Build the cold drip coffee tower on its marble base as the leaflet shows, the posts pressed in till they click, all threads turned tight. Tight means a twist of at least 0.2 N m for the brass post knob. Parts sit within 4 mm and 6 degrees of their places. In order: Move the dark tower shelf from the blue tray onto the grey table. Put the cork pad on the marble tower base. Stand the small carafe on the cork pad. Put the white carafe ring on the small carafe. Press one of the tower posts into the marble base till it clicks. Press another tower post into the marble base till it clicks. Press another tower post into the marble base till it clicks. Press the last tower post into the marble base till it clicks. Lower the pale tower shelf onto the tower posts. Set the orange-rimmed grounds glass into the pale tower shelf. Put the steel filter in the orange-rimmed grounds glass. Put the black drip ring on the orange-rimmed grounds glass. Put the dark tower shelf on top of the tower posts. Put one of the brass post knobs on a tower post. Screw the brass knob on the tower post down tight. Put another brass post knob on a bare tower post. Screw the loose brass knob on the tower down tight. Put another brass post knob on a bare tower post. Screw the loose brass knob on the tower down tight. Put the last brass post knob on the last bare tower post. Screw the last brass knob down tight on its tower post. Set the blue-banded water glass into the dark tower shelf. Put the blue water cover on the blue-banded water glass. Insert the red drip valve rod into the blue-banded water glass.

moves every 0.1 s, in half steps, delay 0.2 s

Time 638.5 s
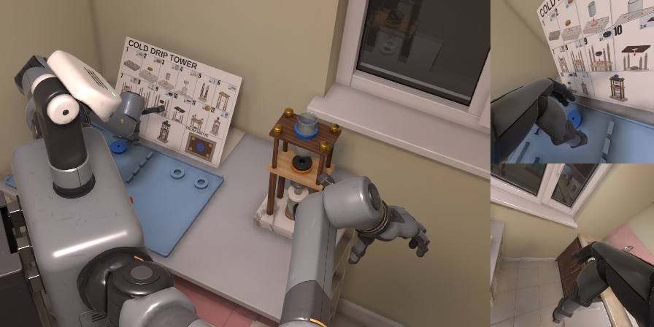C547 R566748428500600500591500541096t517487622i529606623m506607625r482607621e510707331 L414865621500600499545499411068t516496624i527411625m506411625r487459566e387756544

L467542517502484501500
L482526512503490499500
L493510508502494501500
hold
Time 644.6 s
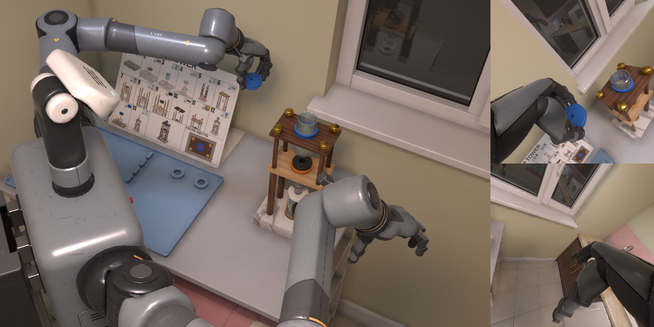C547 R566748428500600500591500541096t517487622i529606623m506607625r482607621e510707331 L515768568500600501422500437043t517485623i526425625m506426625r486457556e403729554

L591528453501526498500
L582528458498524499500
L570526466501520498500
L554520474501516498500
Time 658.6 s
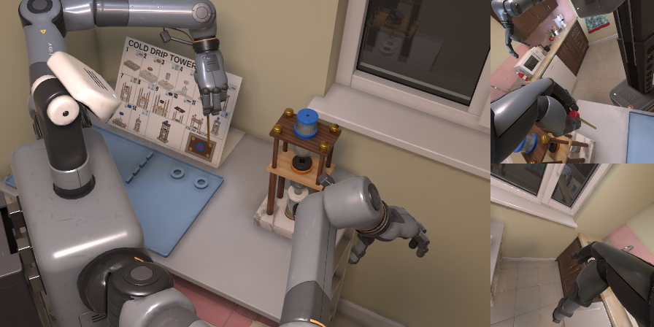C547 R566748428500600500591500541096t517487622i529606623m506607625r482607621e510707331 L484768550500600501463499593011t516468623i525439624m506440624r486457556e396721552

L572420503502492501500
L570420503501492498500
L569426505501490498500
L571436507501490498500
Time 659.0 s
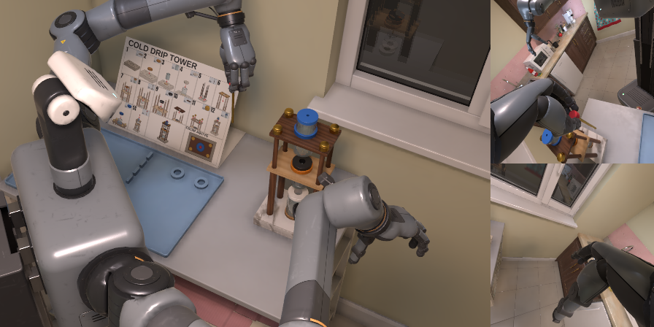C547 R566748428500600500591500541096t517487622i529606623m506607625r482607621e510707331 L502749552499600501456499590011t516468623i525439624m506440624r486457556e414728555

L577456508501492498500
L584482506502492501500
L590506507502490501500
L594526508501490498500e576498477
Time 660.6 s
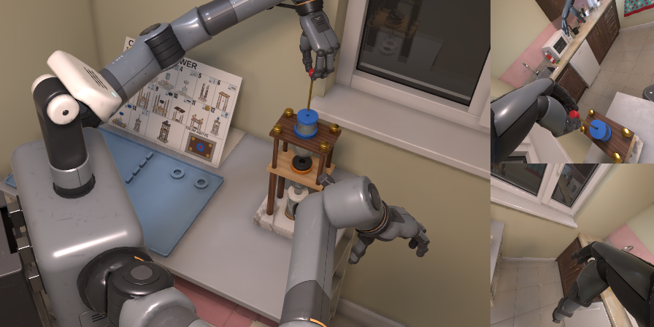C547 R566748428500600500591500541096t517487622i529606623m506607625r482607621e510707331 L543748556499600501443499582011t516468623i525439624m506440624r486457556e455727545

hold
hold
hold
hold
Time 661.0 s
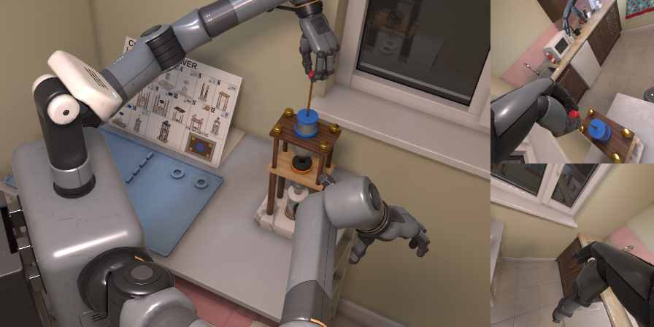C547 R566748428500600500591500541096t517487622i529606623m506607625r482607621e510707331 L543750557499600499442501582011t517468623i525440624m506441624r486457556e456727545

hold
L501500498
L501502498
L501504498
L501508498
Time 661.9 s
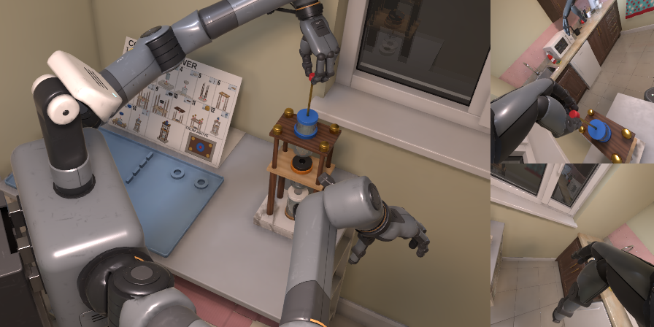C547 R566748428500600500591500541096t517487622i529606623m506607625r482607621e510707331 L543752556499600499442501582011t517468623i525440624m506441624r486457556e455729545

hold
hold
L500498500
hold
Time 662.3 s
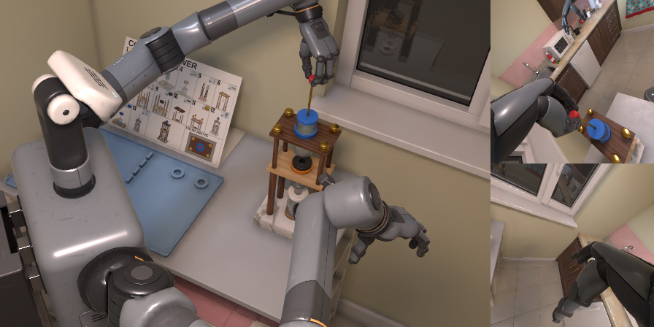C547 R566748428500600500591500541096t517487622i529606623m506607625r482607621e510707331 L543752556499600499442501582011t517469623i525440624m506441625r486457556e455729545

hold
L500504500
L500510500
L500520500
L500528500
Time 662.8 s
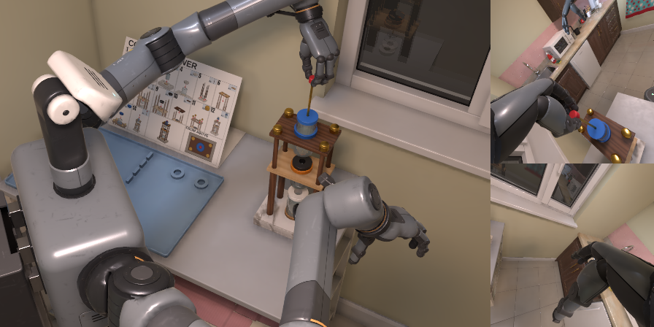C547 R566748428500600500591500541096t517487622i529606623m506607625r482607621e510707331 L543754556499600499442500582011t517469623i525440624m506441625r486457556e455729545

L498538499
L497544501
L499546502
L500546500499500497500
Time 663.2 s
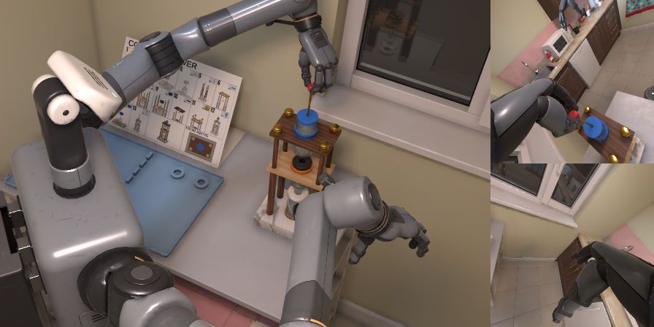C547 R566748428500600500591500541096t517487622i529606623m506607625r482607621e510707331 L543761556499600499442500582011t517469623i525440624m506441625r486457556e454733546

L500546500
L500544500
L499540497e497510503
L499532497
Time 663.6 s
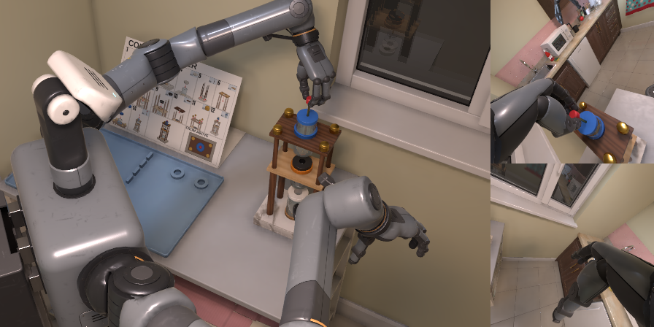C547 R566748428500600500591500541096t517487622i529606623m506607625r482607621e510707331 L543773556500600499442501582011t517469623i525440624m506441625r486457556e452738546

L500522500
L500514500
hold
hold
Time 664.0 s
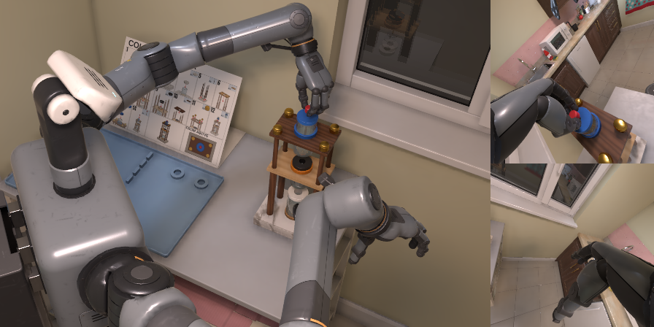C547 R566748428500600500591500541096t517487622i529606623m506607625r482607621e510707331 L543777556500600499442501582011t517469623i525440624m506441625r486457556e451740546

hold
L500502500
L500506500500502500500
L497510501
L497510501
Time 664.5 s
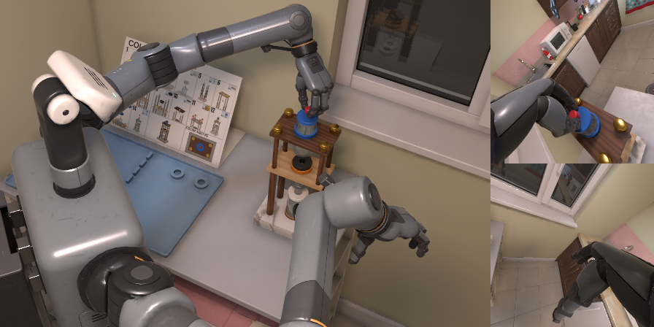C547 R566748428500600500591500541096t517487622i529606623m506607625r482607621e510707331 L543778556500600499443501582011t517469623i525440624m506441625r486457556e452740546

hold
Lt500488497m500504498
hold
hold
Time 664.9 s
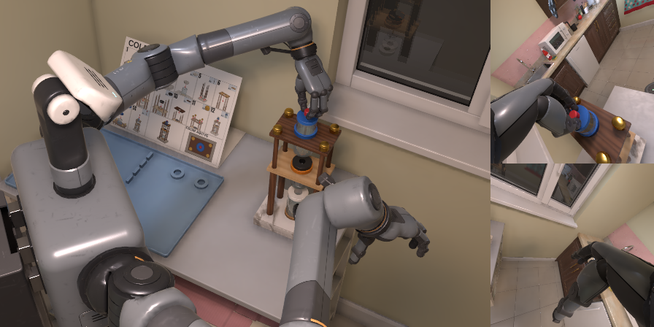C547 R566748428500600500591500541096t517487622i529606623m506607625r482607621e510707331 L543779557500600499443501582011t517469623i525440624m506441625r486457556e451741546

Lt501490497i500506498
Lt501496499i500503499m500502499
Lt501500500i500499500m500499500
Lt500501500
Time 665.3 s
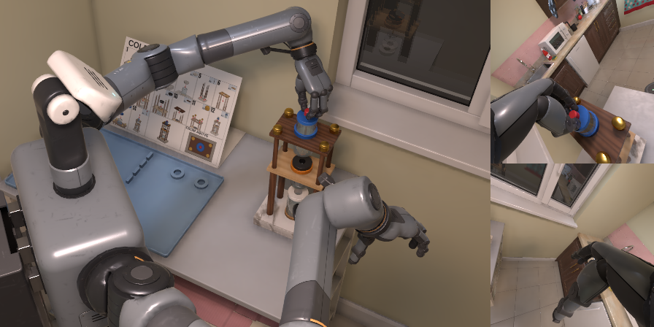C547 R566748428500600500591500541096t517487622i529606623m506607625r482607621e510707331 L543779556500600499443501582012t516469624i525440624m506440625r486457556e451741546

Lt500502500i500498500m500498500
Lt500502500i500498500m500498500
Lt500504500i500495500m500495500r500500501
Lt500509500i501490500m500489500r500501505
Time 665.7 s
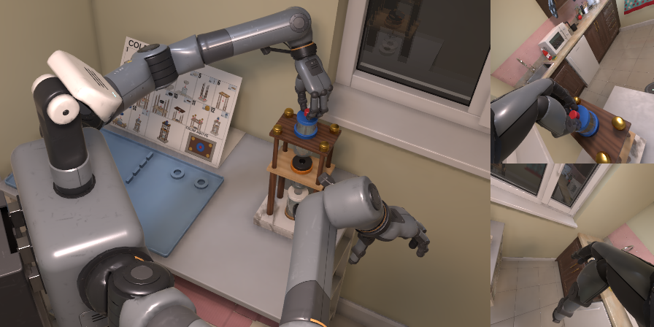C547 R566748428500600500591500541096t517487622i529606623m506607625r482607621e510707331 L543779556500600499443501582016t516471624i525438624m506439625r486457556e451741546

Lm500490500r500503506
Lt501505500r500502507
Lr500501505
Lr500500504
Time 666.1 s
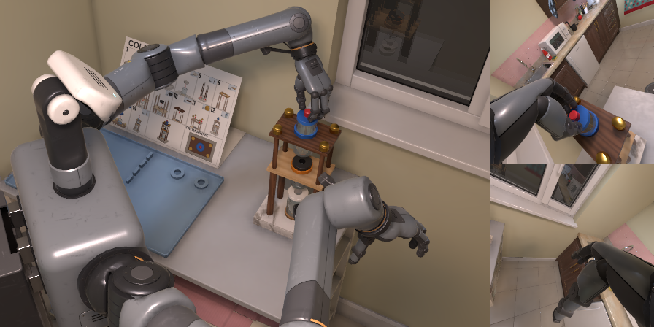C547 R566748428500600500591500541096t517487622i529606623m506607625r482607621e510707331 L543779556500600499443501582035t516479624i526428624m506428625r487460562e451741546

hold
L500494500
L500486500r500500501
L495476496
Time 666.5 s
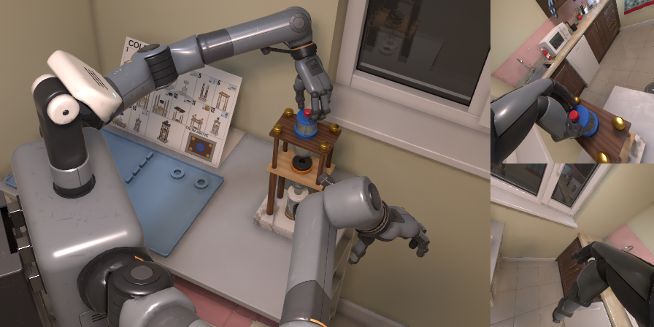C547 R566748428500600500591500541096t517487622i529606623m506607625r482607621e510707331 L543779556500600499443501582035t517480624i526427624m506427625r487460566e451741546

L488466493
L470464488
L451466478
L429476467499500502500
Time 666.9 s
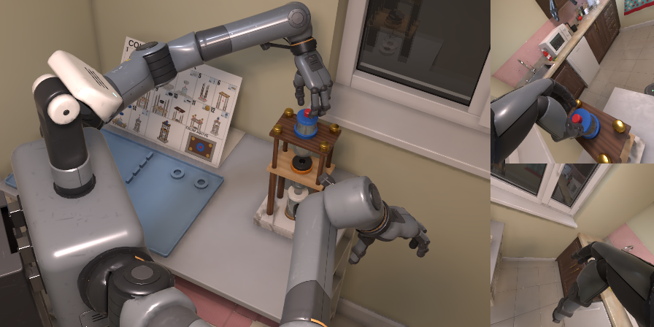C547 R566749428500600500591500541096t517487622i529606623m506607625r482607621e510707331 L541773555500600499443501582035t517480624i526427624m506427625r487460567e448739548

L414484461e400498528
L405490457
L404492454
L414496456
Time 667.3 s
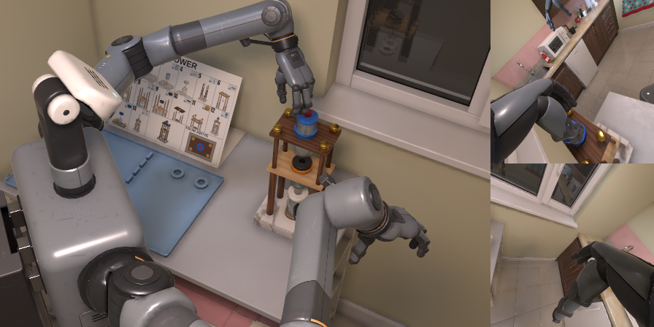C547 R566748428500600500591500541096t517487622i529606623m506607625r482607621e510707331 L526769548500600499443501582035t517479624i526427624m506427625r487460567e427739554

L426496463
L448496474
L467498485e464478498
L486500492e481486499
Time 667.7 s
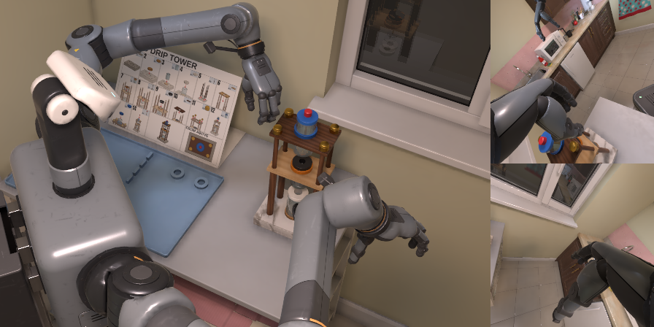C547 R566748428500600500591500541096t517487622i529606623m506607625r482607621e511707332 L508767539500600499443501582035t517479624i526427624m506427625r487460567e409734555

L496500498
hold
hold
hold
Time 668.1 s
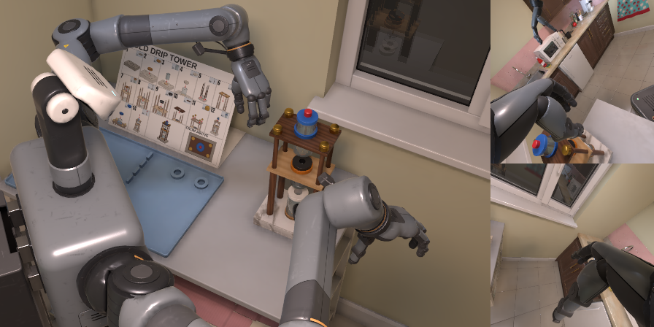C547 R566748428500600500591500541096t517487622i529606623m506607625r482607621e510706331 L505767538500600499443501582035t517479624i526427624m506427625r487460567e407732554

hold
hold
hold
hold
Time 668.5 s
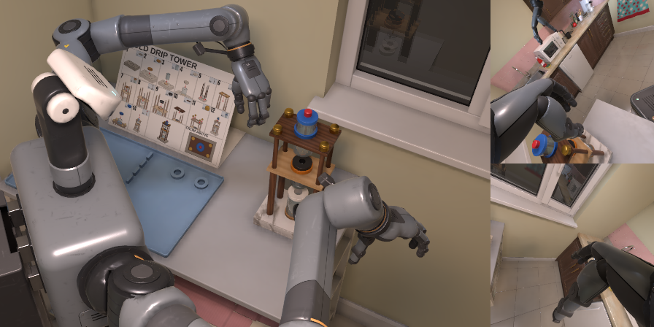C547 R566748428500600500591500541096t517487622i529606623m506607625r482607621e510706331 L505767538499600498443501582035t517479624i526427624m506427625r487460567e407732554

hold
hold
hold
hold
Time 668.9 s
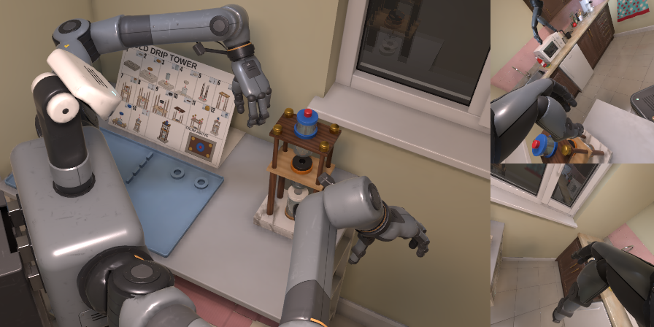C547 R566748428500600500591500541096t517487622i529606623m506607625r482607621e510706331 L505767538499600498443501582035t517479624i526427624m506427625r487460567e407732554

done
